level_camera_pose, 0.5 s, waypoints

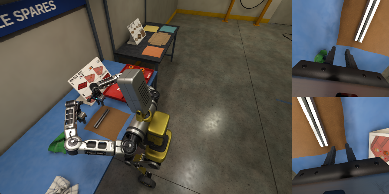R -407 941 772, 0 100 0, -93 0 36, 31. L -497 908 569, 0 100 0, 93 0 -36, 31. Base. Camera 1005, 0 74 68, 100 0 0
R398735443500600500407500536031 L376727392500600500593500464031 B500500500

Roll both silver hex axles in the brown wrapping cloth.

R396745447500600500407500537031 L375744395500600501593500464031
